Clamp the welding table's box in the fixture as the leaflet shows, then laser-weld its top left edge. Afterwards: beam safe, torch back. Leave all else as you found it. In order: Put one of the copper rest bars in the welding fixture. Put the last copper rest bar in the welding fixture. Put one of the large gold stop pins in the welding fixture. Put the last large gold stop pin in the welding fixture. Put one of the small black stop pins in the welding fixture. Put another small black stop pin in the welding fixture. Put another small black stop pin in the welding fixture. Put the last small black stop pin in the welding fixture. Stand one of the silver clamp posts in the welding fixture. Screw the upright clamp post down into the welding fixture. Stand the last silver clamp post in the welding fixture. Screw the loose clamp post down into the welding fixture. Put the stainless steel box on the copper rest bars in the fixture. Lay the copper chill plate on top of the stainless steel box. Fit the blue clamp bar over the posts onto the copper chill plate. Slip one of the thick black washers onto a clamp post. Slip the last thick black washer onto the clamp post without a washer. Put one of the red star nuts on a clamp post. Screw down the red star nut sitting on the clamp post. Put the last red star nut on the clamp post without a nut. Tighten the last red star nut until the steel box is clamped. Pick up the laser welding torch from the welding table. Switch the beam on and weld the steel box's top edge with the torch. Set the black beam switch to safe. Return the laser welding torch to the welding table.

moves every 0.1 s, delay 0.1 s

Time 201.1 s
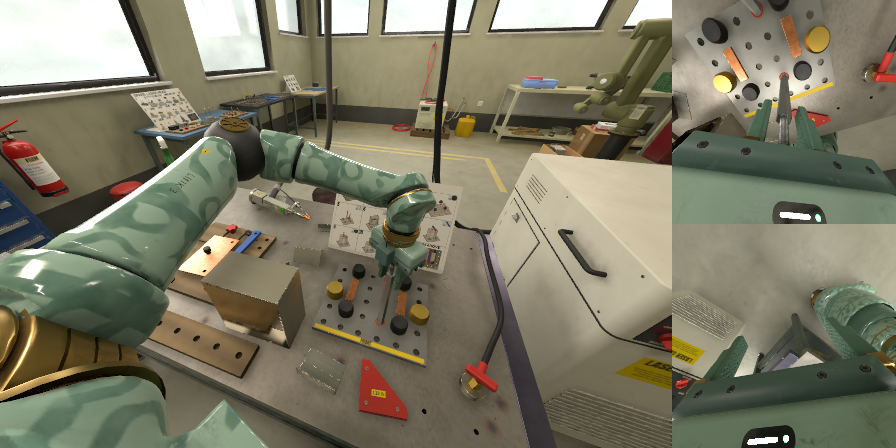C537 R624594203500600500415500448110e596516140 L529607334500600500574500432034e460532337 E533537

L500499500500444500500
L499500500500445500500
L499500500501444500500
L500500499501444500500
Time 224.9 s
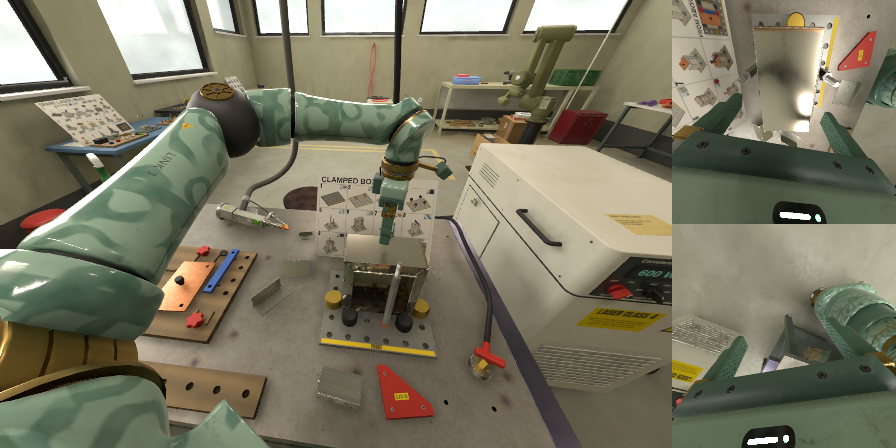C537 R625595203500600500415500448110e593517139 L529582354500600500468500405110e459521336 E533537

L500500500 B492540459
B493532468
B495522478
B497512488
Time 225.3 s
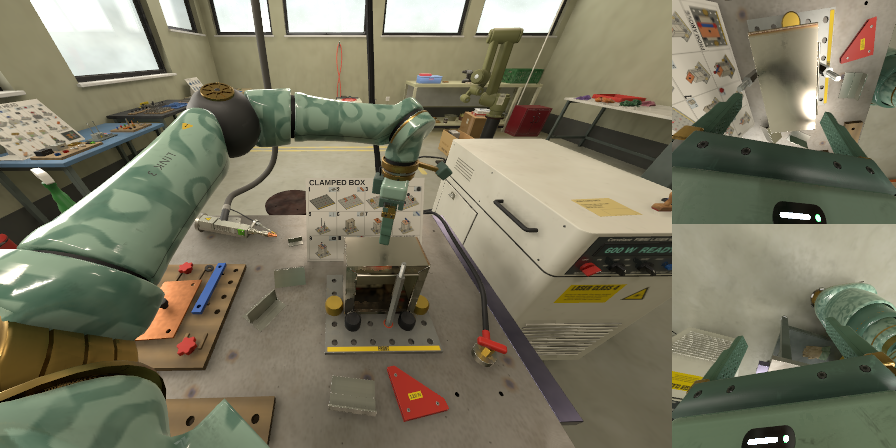C537 R625595203500600500415500448110e596517139 L529582354500600500468500405110e460521335 E533537

hold
hold
hold
hold
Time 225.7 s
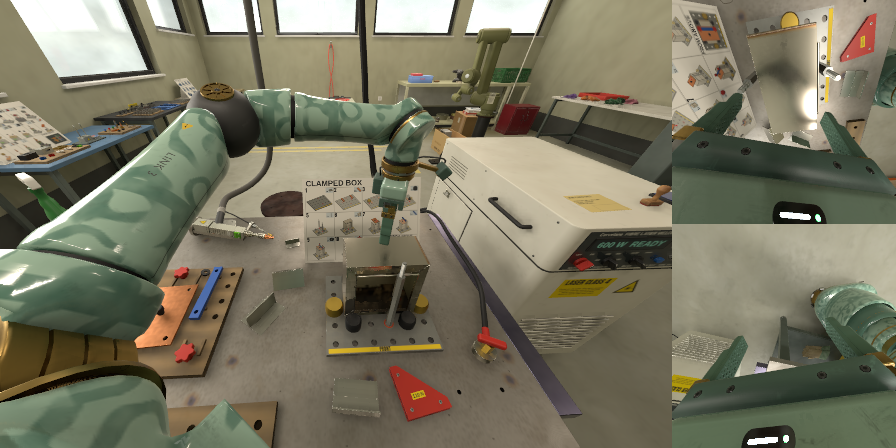C536 R625595203499600500415500448110e596517140 L529582354500600500468500405110e459521334 E533537

hold
hold
L498499499500499500460
L486496494500492500460
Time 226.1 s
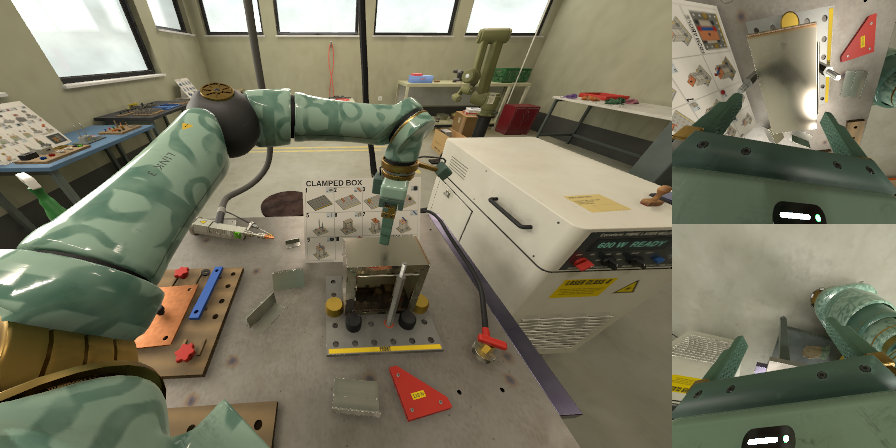C536 R625595203500600500415500448110e596517140 L529582354500600500468500405110e459521335 E533537

L472493489500484500460
L455495486500477500472
L444500486500474500500
L438507489500473500500
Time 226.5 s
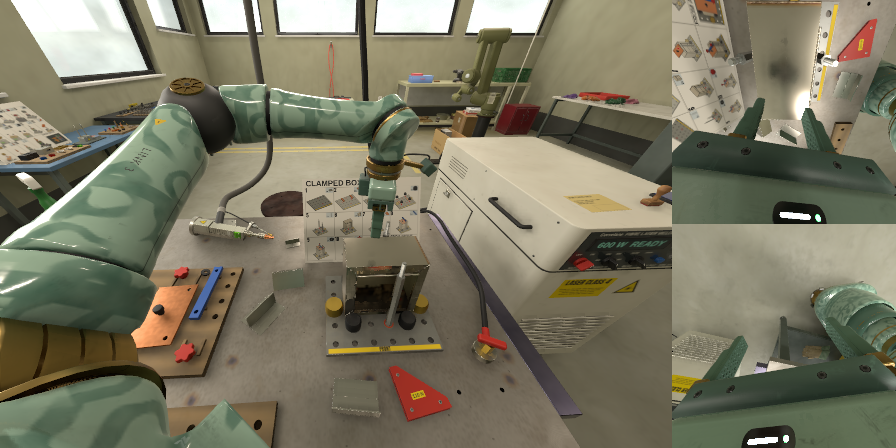C536 R625595203499600500415500448110e596517140 L515581350500600501493501400047e441520335 E533537

L437513492499475500500
L438518494499477500500
L439522496499479501500
L439526498499480501500
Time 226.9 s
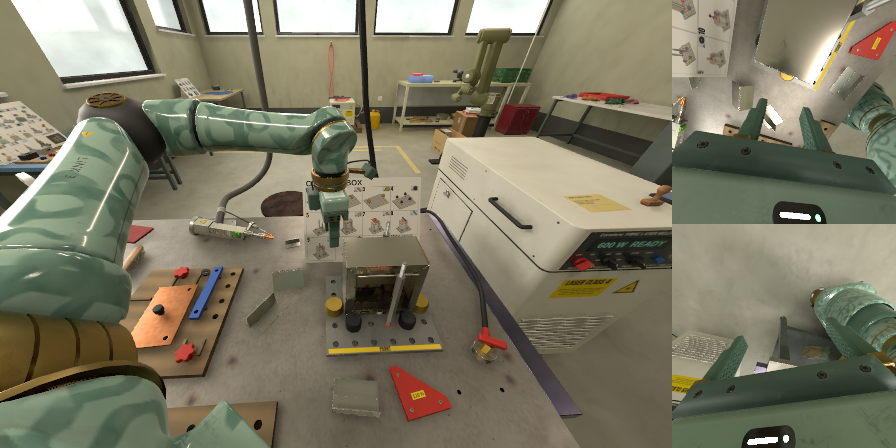C537 R625595203499600500415500448110e597517140 L489587347501600500528500404047e416527331 E533537

L440527499500481501500
L441529500500482501500
L442530501500482501500
L442531502500481501500
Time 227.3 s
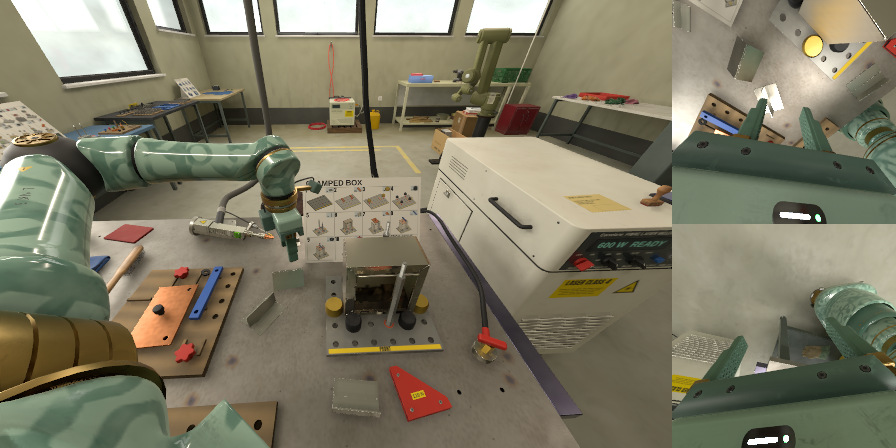C536 R625595203499600500415500448110e597517140 L465599347501600500552500415047e395539319 E533537

L442530501500480501500
L442529500500480501500
L442528499500480500500
L440527498500479501500
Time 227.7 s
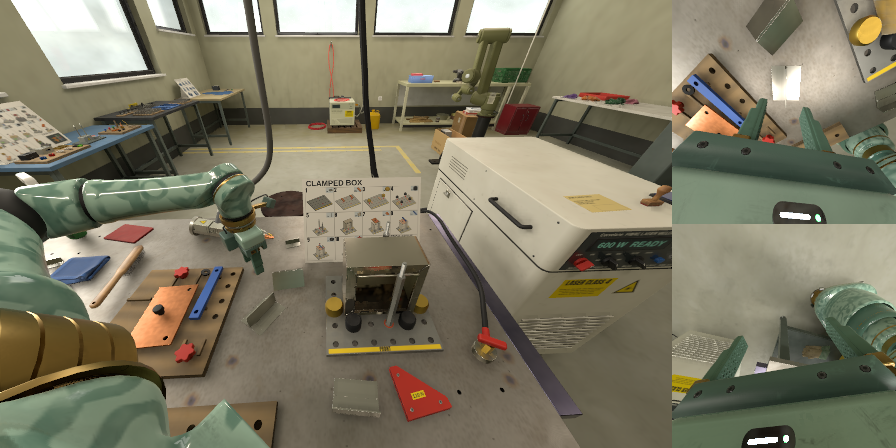C536 R625595203499600500415500448110e597517140 L441611347501600500574500433047e381550303 E533537

L439526497500478501500
L439524495500478501500
L439523494500478501500e486514460
L438521493500477501500e490515463
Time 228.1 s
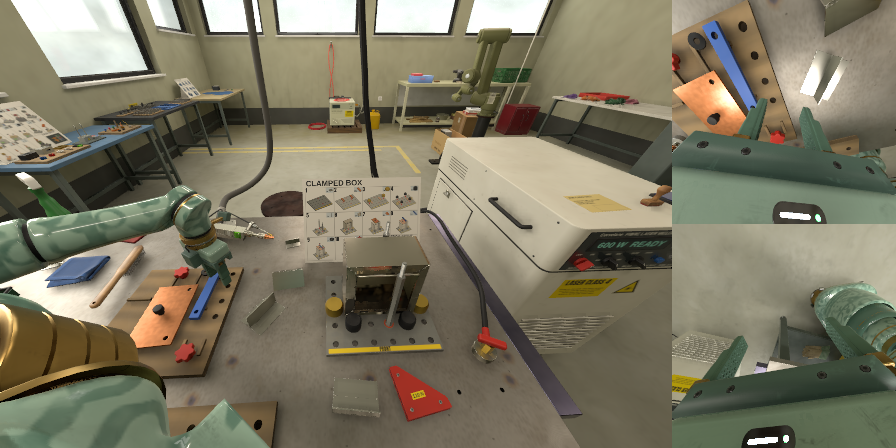C537 R625595203499600500415500448110e597517140 L416622346500600500592499460047e373556286 E533537

L439520492500477501500e493514467
L438518490500477501500
L440516489501478501500
L448512490501481501500
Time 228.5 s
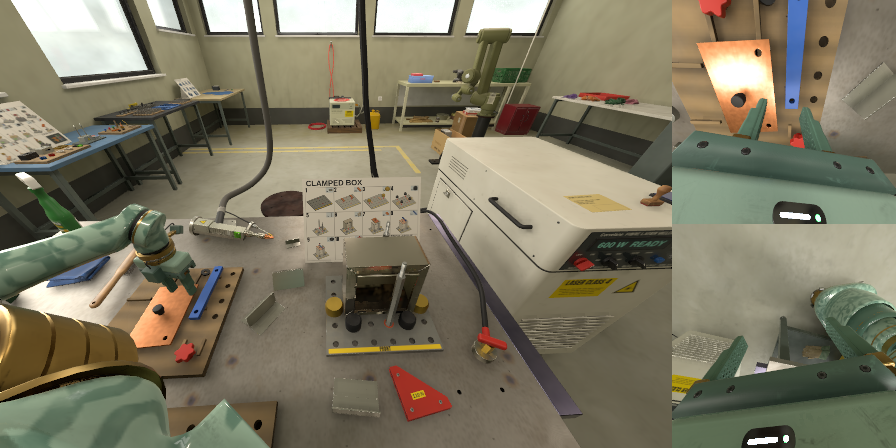C537 R625594203500600500415500448110e596517140 L390630342500600500600500492047e371560273 E533537

L458510491500484501500e500508486
L476505495500491500500e500505491
L491502498500497500500e500501498
hold
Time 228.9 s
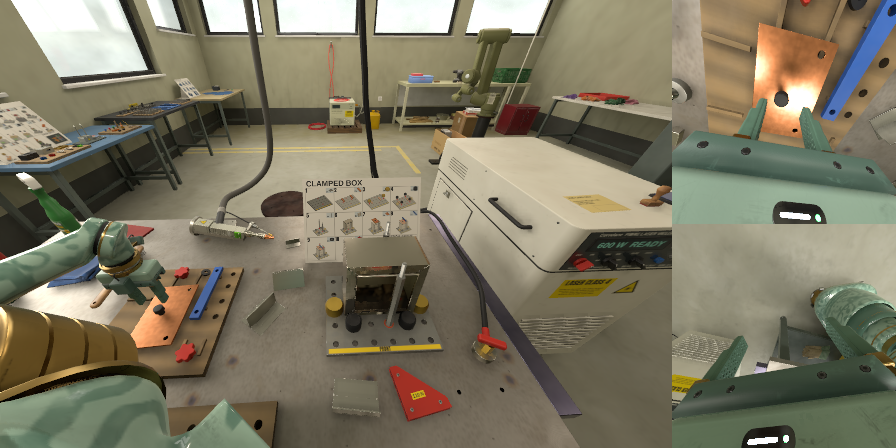C536 R625594203500600500415500448110e597517140 L376633339501600500599499511047e371562269 E533537

hold
hold
hold
hold
hold
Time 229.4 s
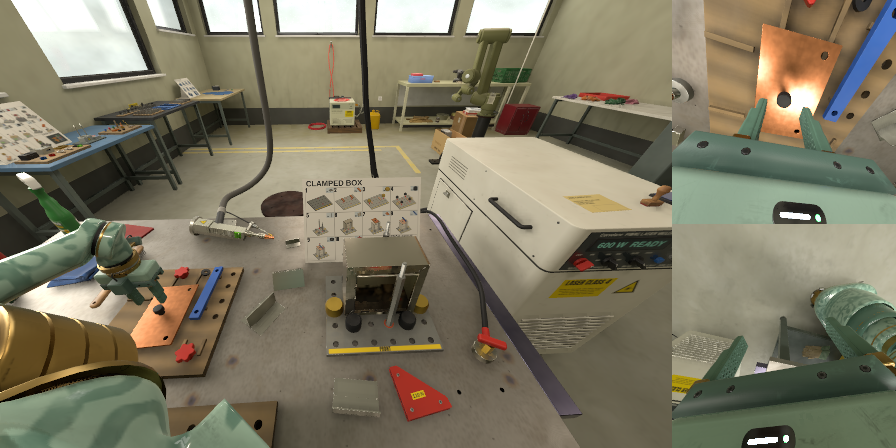C536 R625595203500600500415500448110e597517140 L376634339500600500599500511047e371562269 E533537

L501500501
hold
hold
hold
L500512499500499500500
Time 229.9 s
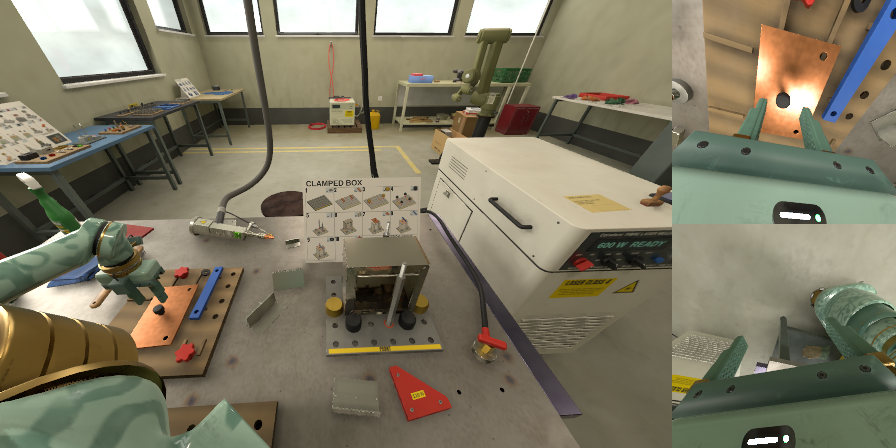C536 R625595203500600500415500448110e597517140 L376634340500600500599500511047e371562270 E533537

L500525499
L500528499e504515501
L500525499e504514501
L500515499
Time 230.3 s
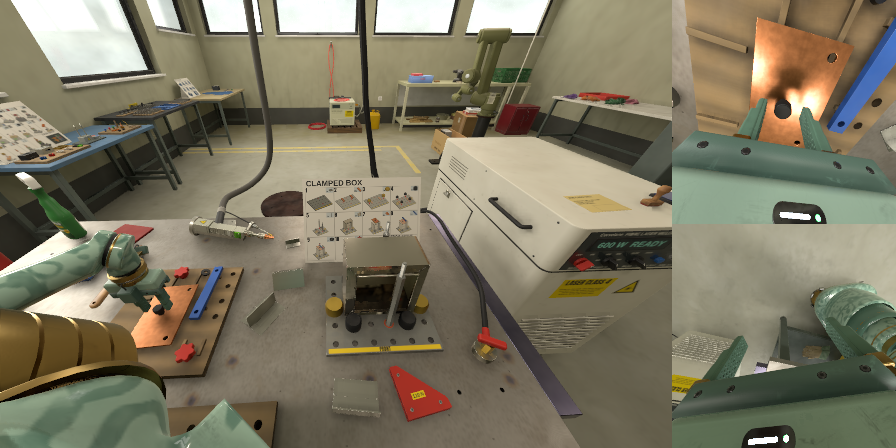C537 R625595203500600500415500448110e597517140 L376645339500600500599500512047e372567271 E533537

L500505500
hold
L500500500
L500500500501500500466
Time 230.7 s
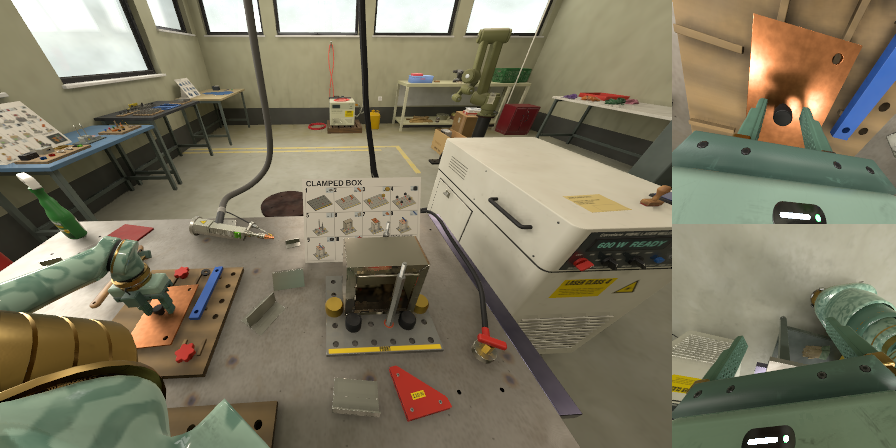C536 R625595203500600500415500448110e597517140 L376646339500600500599500512047e373568271 E533537

hold
hold
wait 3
L500494500
L502487501
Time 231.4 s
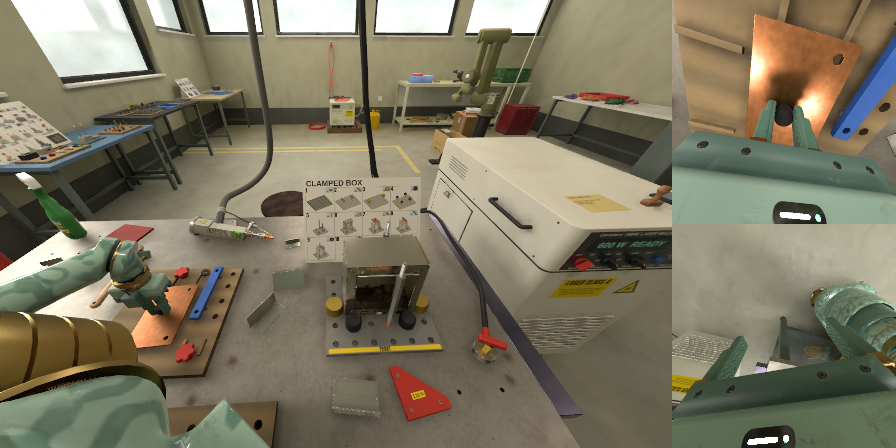C537 R625595203500600500415500448110e597517140 L376646339500600501599500512024e373568271 E533537

L510474505
L521465509500501500500
L533461509e498488508
L542465507500501500500e500492511
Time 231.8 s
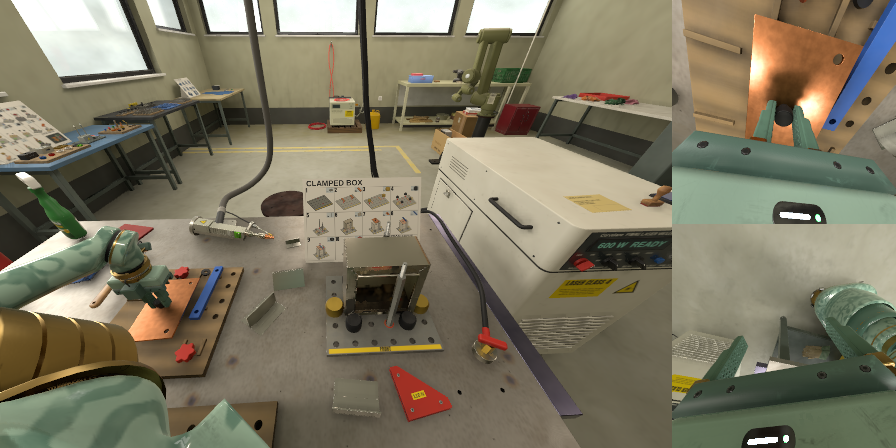C537 R625595203500600500415500448110e597517140 L382636342500600500599500511024e372563273 E533537

L547468505e501494513
L548469504
L548469504500501499500
L548469504
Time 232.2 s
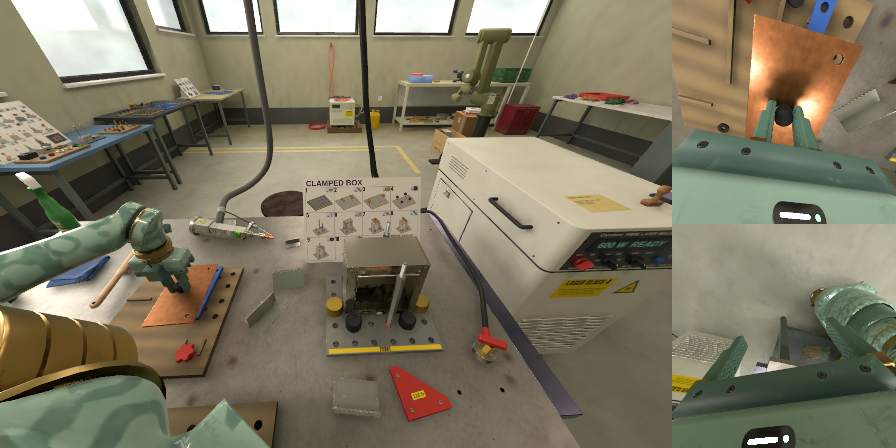C537 R625595203500600500415500448110e597517140 L401624343499600500599501510024e372559279 E533537

L548470503e506494525
L548470502
L548469502500501500500
L548470502
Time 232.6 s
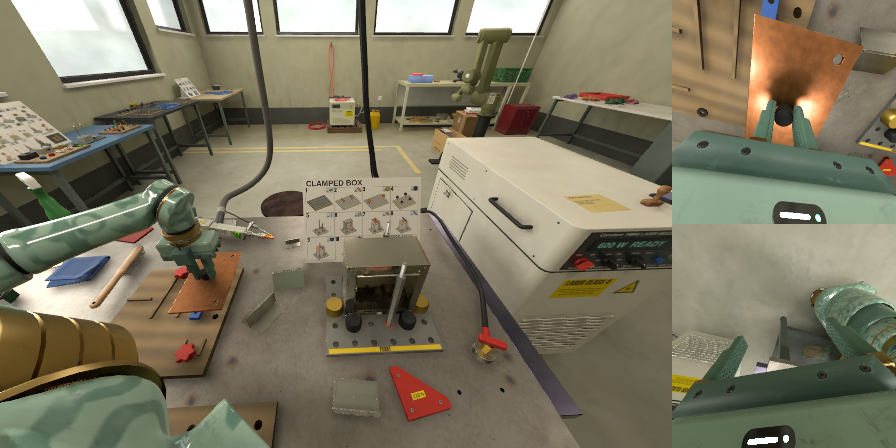C537 R625595203500600500415500448110e597517140 L421612345500600500600500510024e376555291 E533537

L549470502
L549470502501501499500
L549471502
L549472502
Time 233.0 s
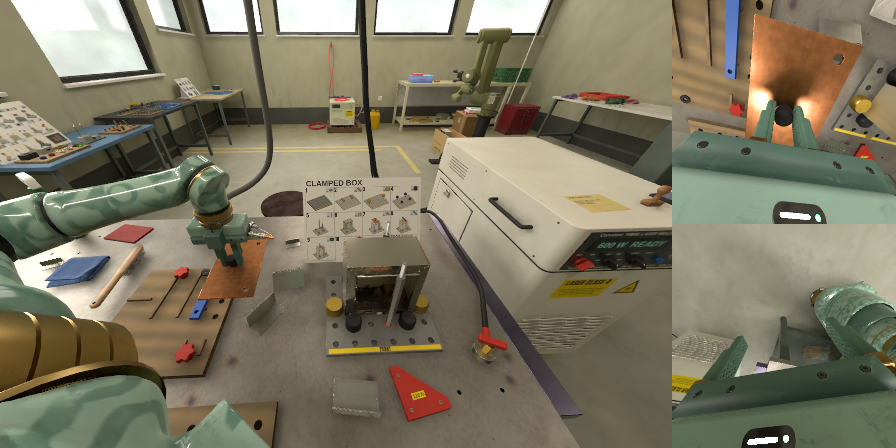C537 R625595203500600500415500448110e597517140 L441601346499600500600501509024e383547306 E533537

L549473503
L549474503500501499500
L550475503e537472530
L551476503500501500500e539471528
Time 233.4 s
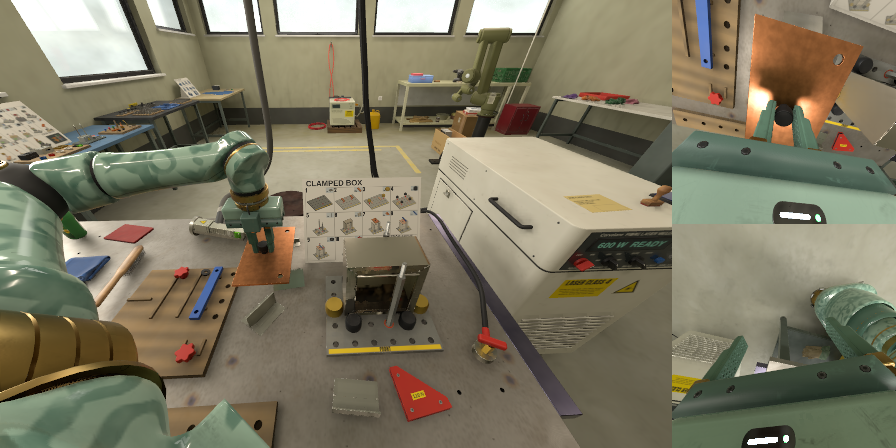C537 R625595203500600500415500448110e597517140 L462592346500600499600501508024e397536321 E533537

L552478504501501500500e544474526
L553480504
L553484504501501499500
L553487504
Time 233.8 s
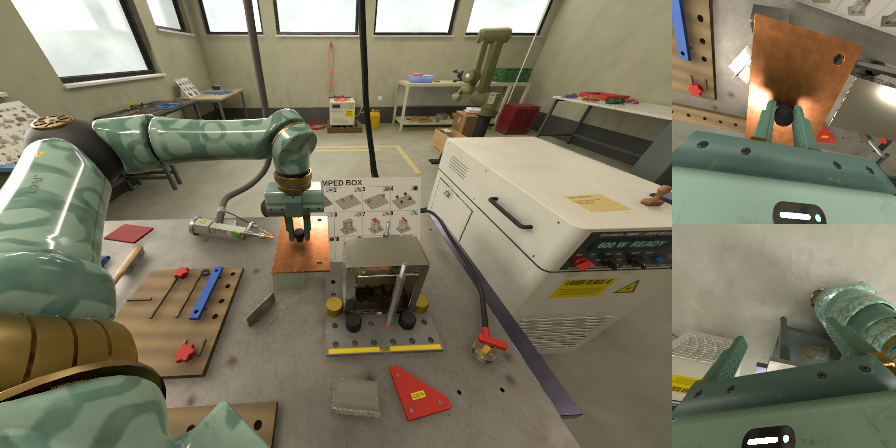C537 R625595203500600500415500448110e597517140 L483584348499600500600501507024e416527331 E533537

L554492505500501499500
L553497506500502499500
L545504505
L534508504
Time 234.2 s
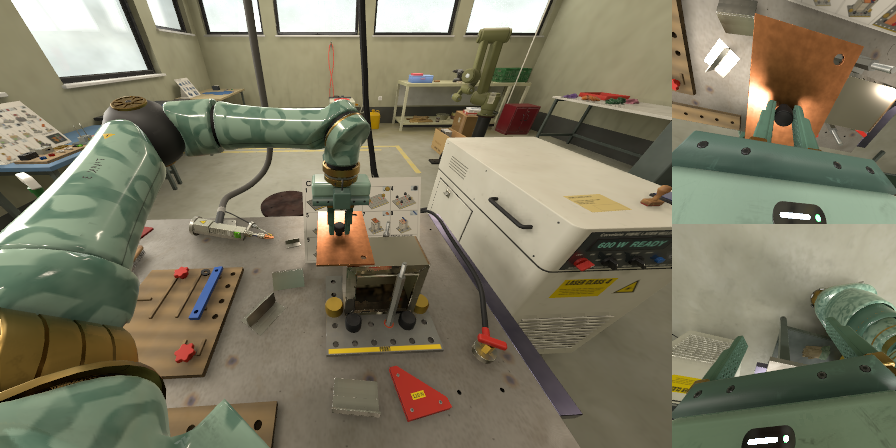C537 R625595203500600500415500448110e596517140 L505583350499600499600501505024e437525336 E533537

L519505503
hold
L500496501501500499500
L499496500
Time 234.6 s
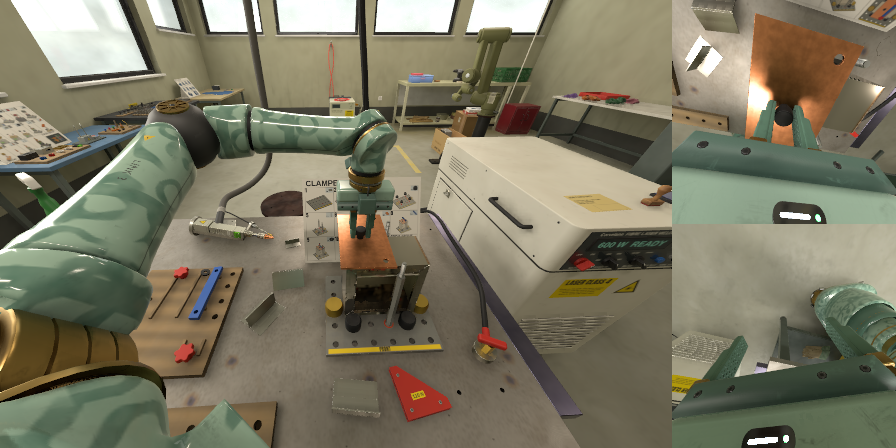C537 R625595203500600500415500448110e596517140 L512586351499600499600501505024e442527337 E533537

hold
hold
L510497501
L520498502
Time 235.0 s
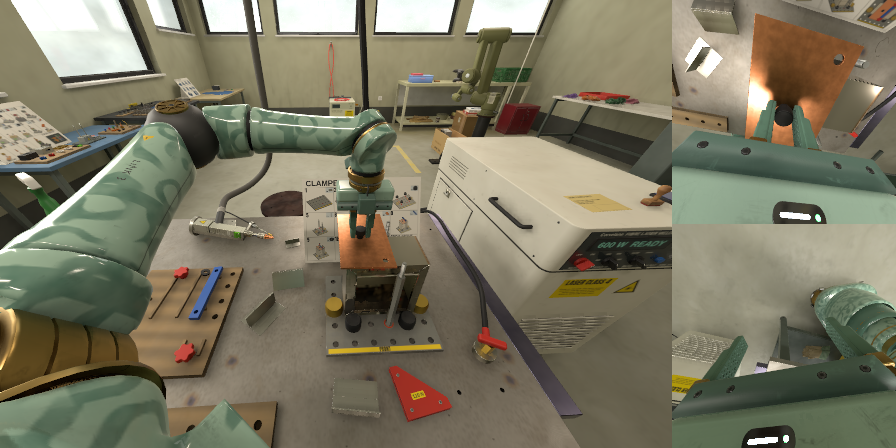C537 R625595203500600500415500448110e597517140 L514586351499600500600501505024e444527337 E533537

L525498502
L523498502
L514497500
hold
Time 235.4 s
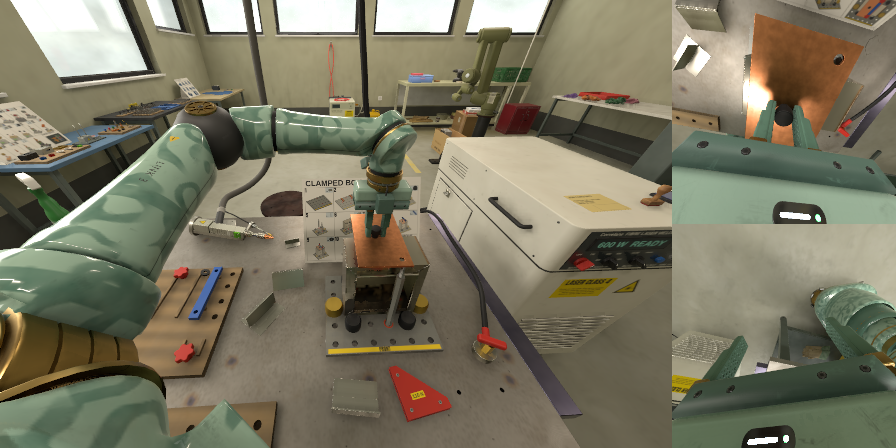C537 R625595203499600500415499448110e596517140 L523587352499600500600501505024e453527337 E533537

hold
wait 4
L499496499
hold
L499496499
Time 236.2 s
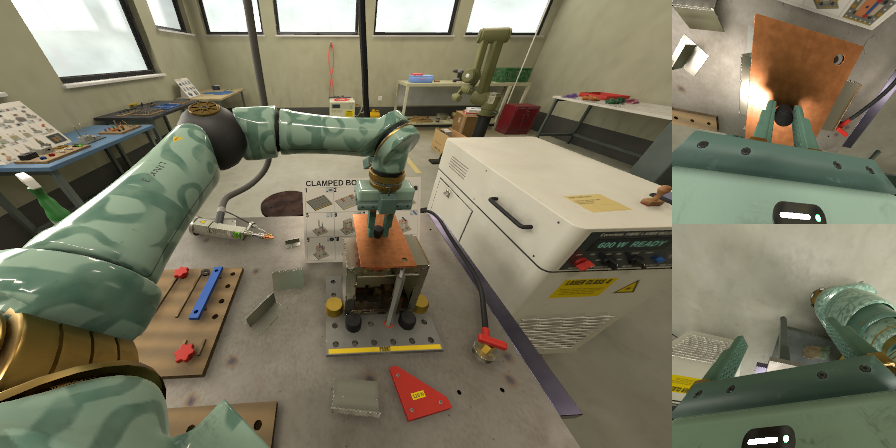C537 R625595203500600500415500448110e596517140 L523587352499600500600501505024e453527337 E533537

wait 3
L500498499
L500499499
L499500499
L499500499
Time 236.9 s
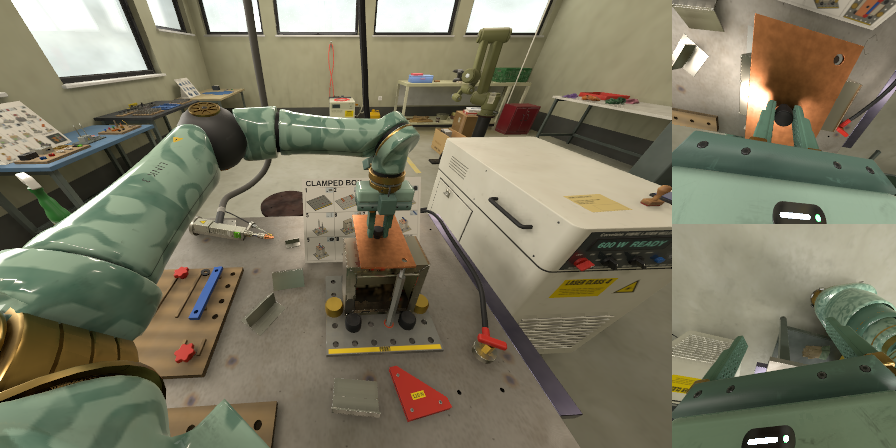C537 R625595203499600500415500448110e596517140 L523588352499600500600501505024e452528337 E533537

L499499499
L500499499
L500501499
L500503499
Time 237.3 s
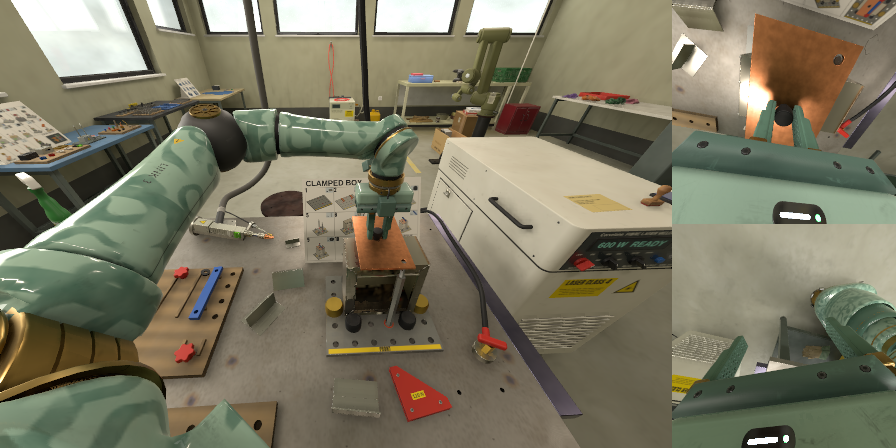C537 R625595203500600500415500448110e596517140 L523589352500600500600500505024e452528337 E533537

L499503499
L499503499
L499503498
L499503498500500500500
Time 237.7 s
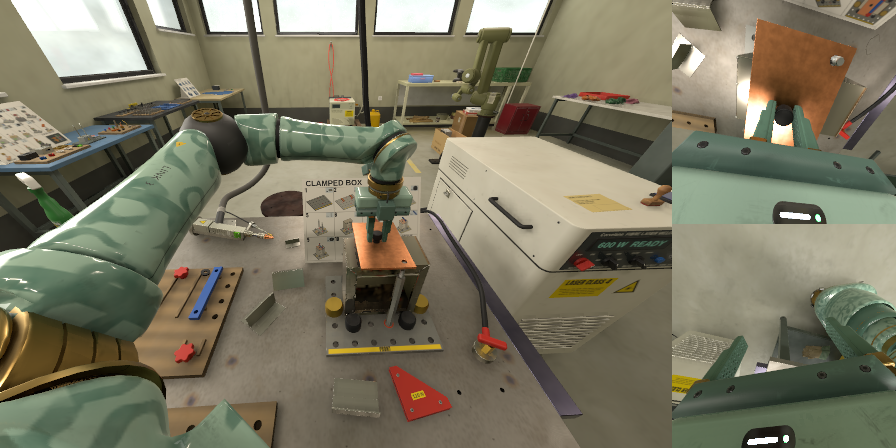C537 R625595203499600500415500448110e596517140 L523591352500600500600500505024e452530337 E533537

L499502499
L499502499
L499502499
L499502499
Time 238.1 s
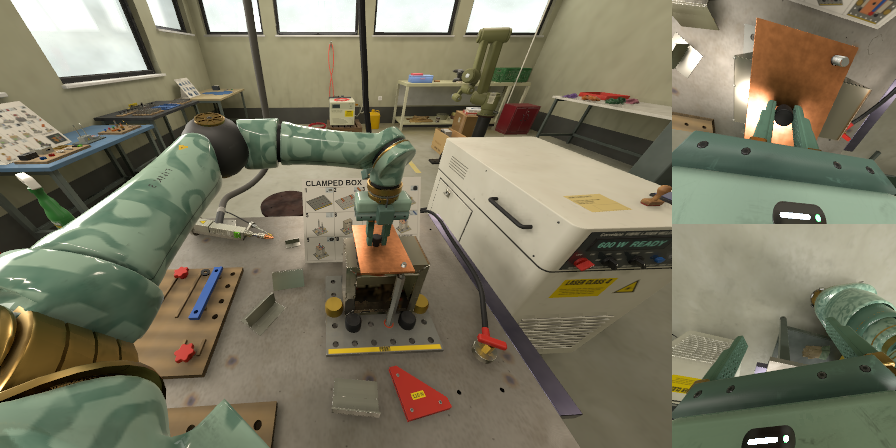C537 R625595203499600500415500448110e596517140 L523594352500600500600500505024e452531338 E533537

L499502499
L499502499
L499502499
L499501499
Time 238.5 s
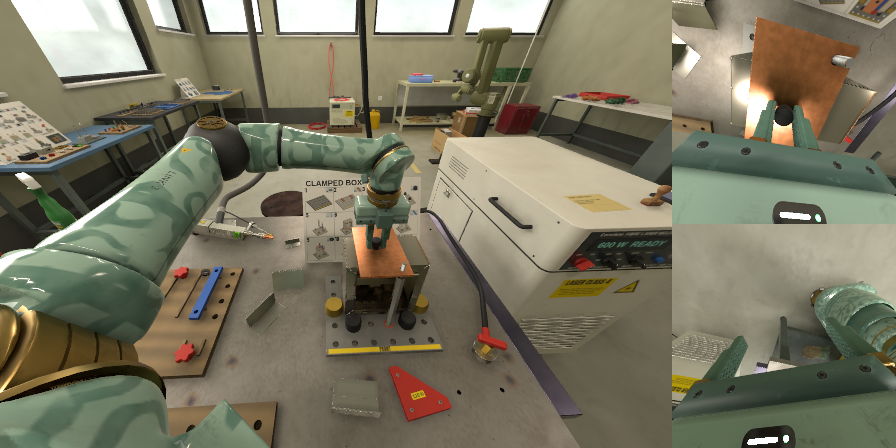C537 R625595203499600500415500448110e596517140 L523596352500600500600500505024e452533338 E533537

hold
hold
L499501499500500500513
L499500500
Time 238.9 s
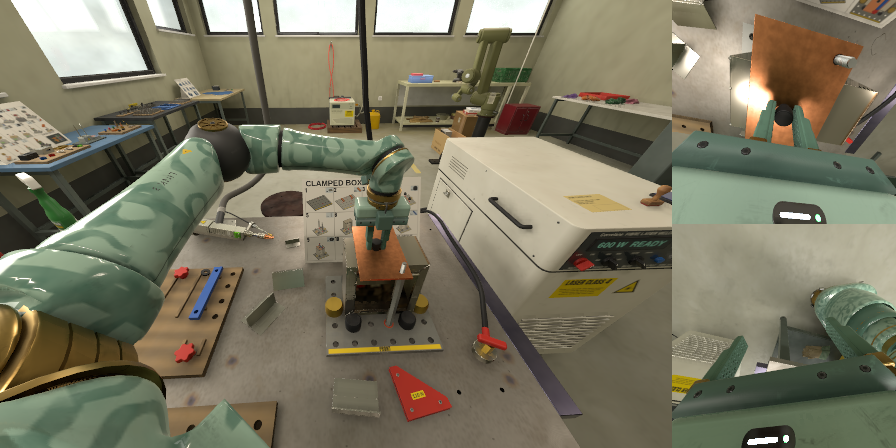C537 R625595203499600500415500448110e596517140 L523597352500600500600500505035e452533338 E533537

hold
L500497500
L500486499
L497474500500500500508
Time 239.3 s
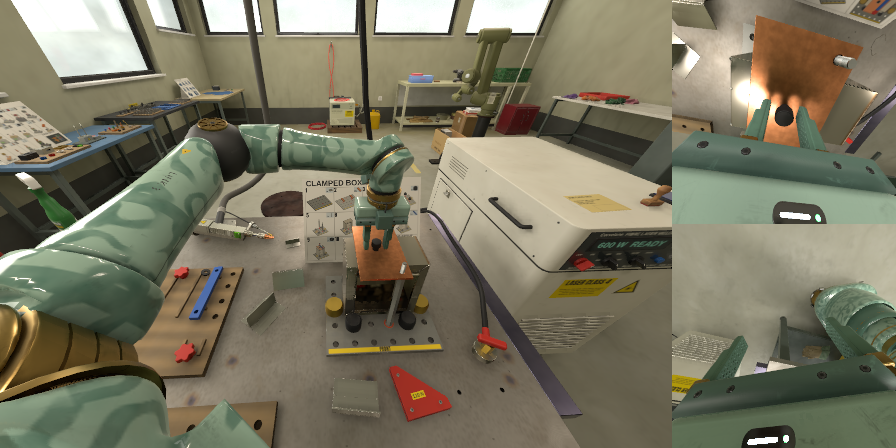C537 R625595203499600500415499448110e597517140 L523595352500600500600500505037e452532338 E533537

L482470502
L465475505
L450491506
L443508506
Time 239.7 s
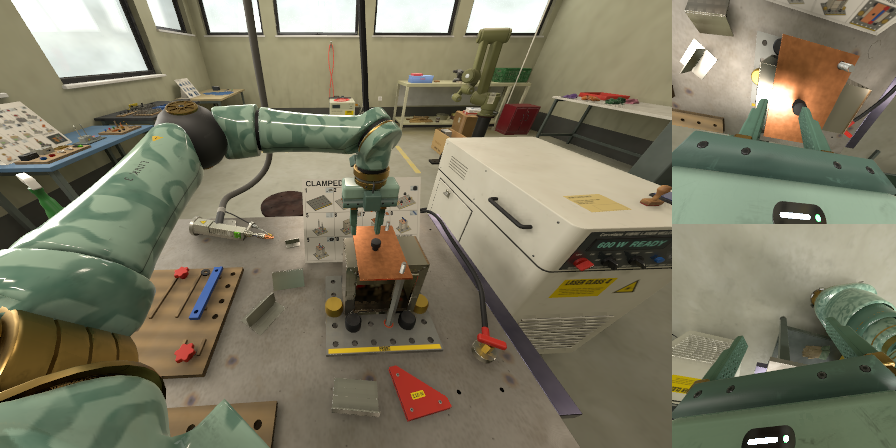C536 R625595203499600500415500448110e597517140 L510586354500600500600500505045e440527337 E533537

L441519505e448509493
L442523504e449511490
L443525503e453514487
L444527503
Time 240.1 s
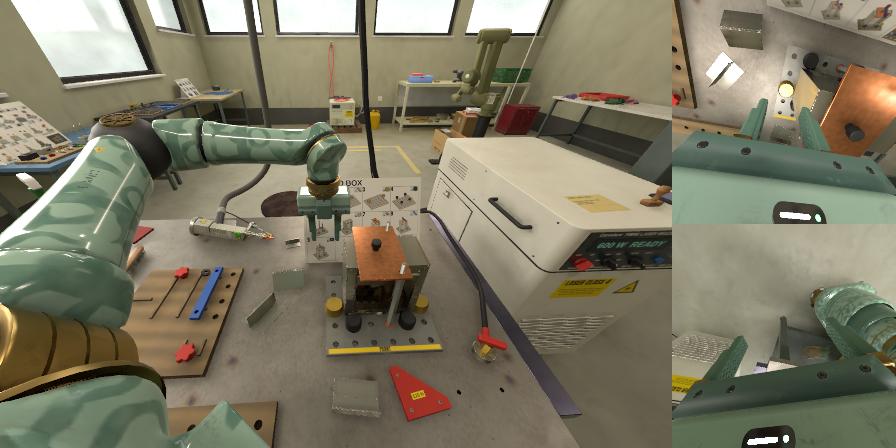C536 R625595203499600500415499448110e597517140 L486595356500600500600500505045e418532333 E533537

L444528503
L445528502
L445528502
L445529502
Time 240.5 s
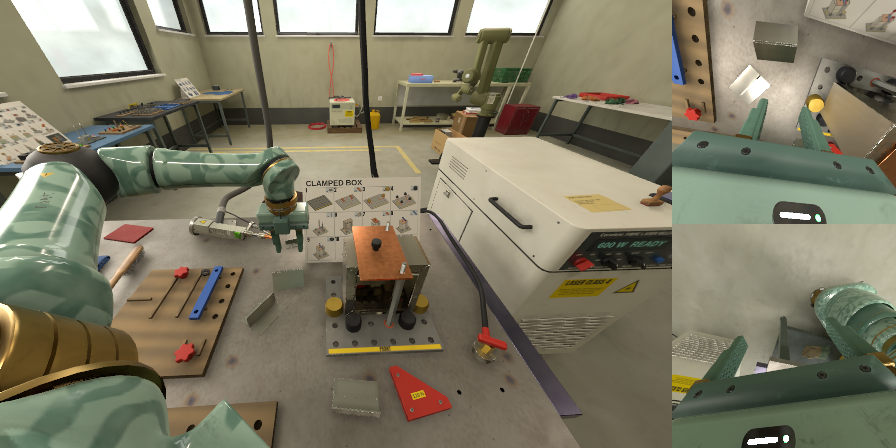C536 R625595203499600500415500448110e597517140 L463607357501600500600499505045e400540323 E533537

L445528502
L445527502500500501500
L445527502
L445527501
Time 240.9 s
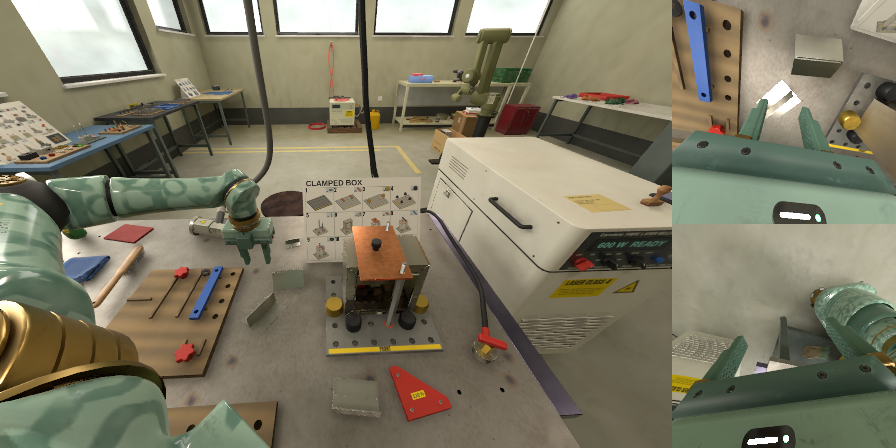C536 R625595203499600500415500448110e597517140 L439619358500600500600500505045e387546312 E533537

L445526501
L444525500
L444524500e487508477
L446523499e488505480
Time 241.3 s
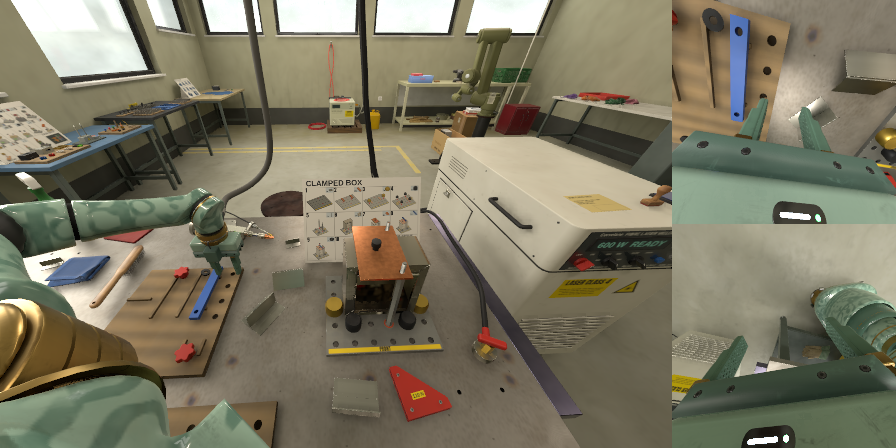C536 R625595203499600500415500448110e597517140 L416630359500600500600500505045e380550301 E533537

L453519499
L463515498
L479508499
hold
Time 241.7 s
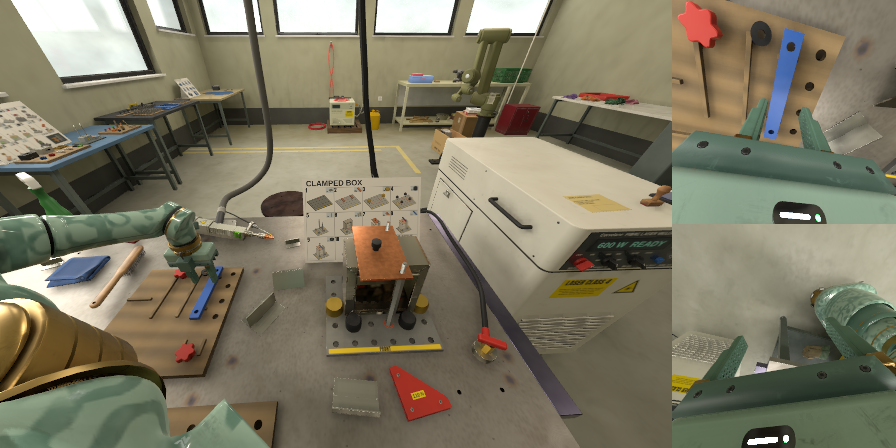C536 R625595203500600500415500448110e597517140 L400637358500600500600500505045e378551297 E533537

hold
L500499500500501500500
hold
hold
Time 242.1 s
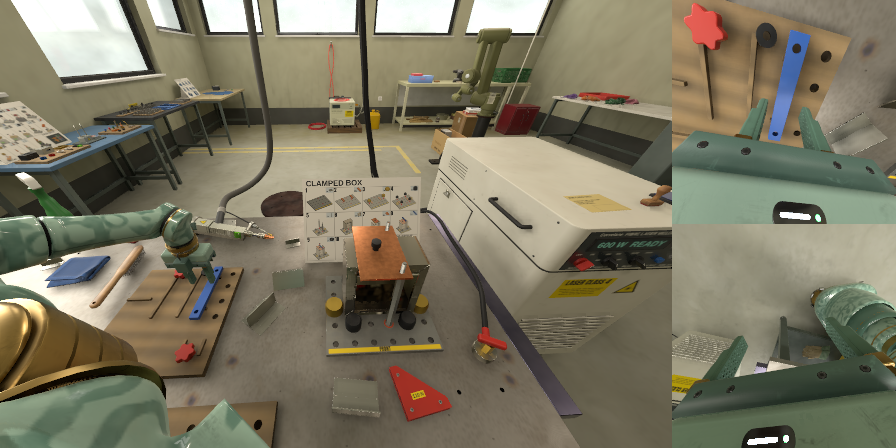C536 R625595203500600500415500448110e597517140 L400637358500600500600500504045e377551297 E533537

hold
hold
L501500501
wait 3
L500512499
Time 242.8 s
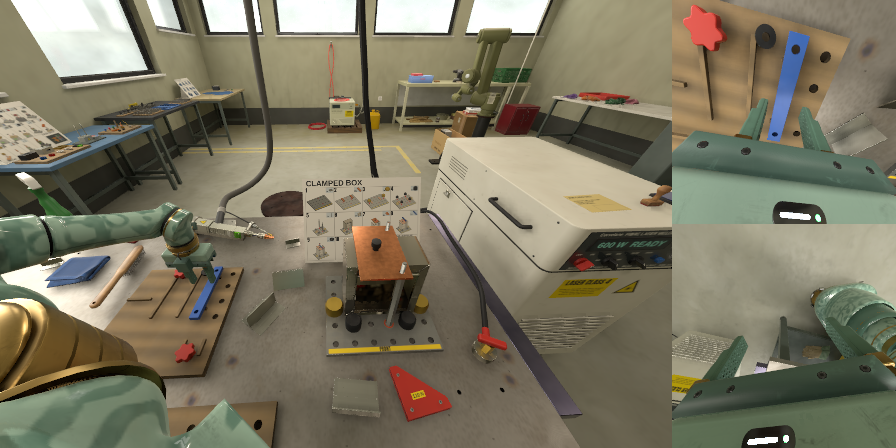C537 R625595203500600500415500448110e597517140 L400637358500600500600500504045e378550297 E533537

L500524498
L500527499
L500523500
L500514499e505497511
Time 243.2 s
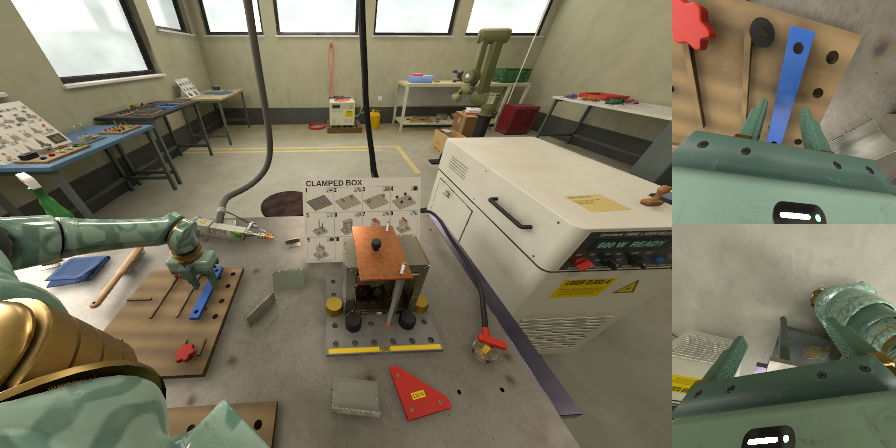C537 R625595203500600500415500448110e597517140 L400646358500600500600500504045e381550302 E533537

L500505499e502497505
Le501498502
hold
hold
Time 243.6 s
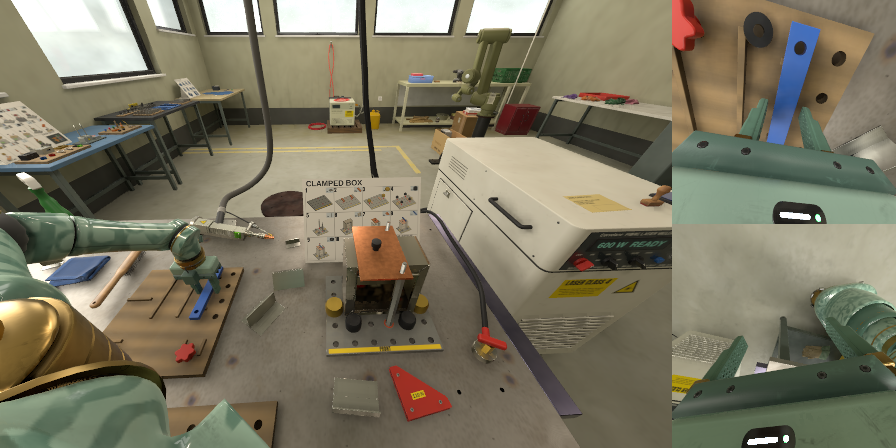C536 R625595203500600500415500448110e597517140 L400648358500600500600500504045e382549304 E533537

L500500499500500500472
hold
hold
hold
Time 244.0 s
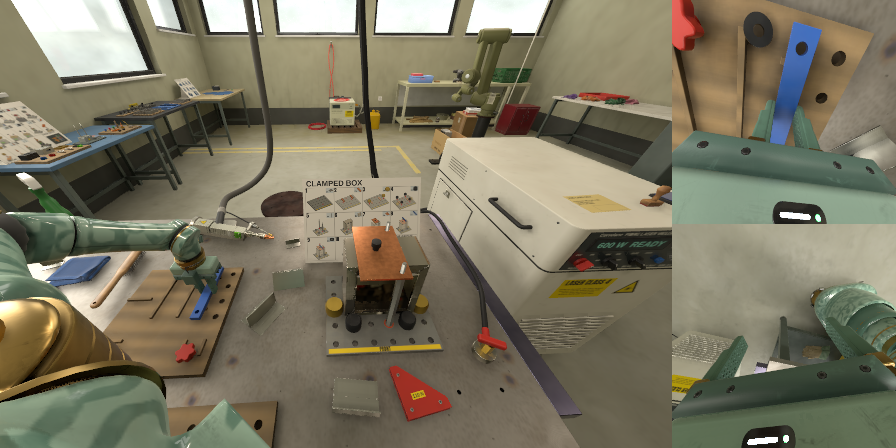C536 R625595203500600500415500448110e597517140 L401649358500600500600500504026e382549304 E533537

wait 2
L500494500
L502487500
L517479501
L533473500
